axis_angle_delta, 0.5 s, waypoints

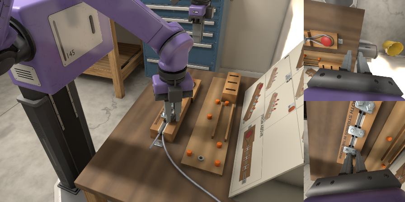R 456 -71 58, 1 0 -100, 86 52 0, 14. L 424 278 143, 0 0 -100, 1 100 0, 20. Base. Camera 623 -520 472, -36 71 -60, 91 42 -5

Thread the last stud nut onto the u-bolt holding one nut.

right position: 0.0 0.1 1.0; rotation: 0.98 0.22 0.05 0.5; gripper: 2.0
left position: 0.0 0.1 0.0
base: 0.0 0.0 0.0
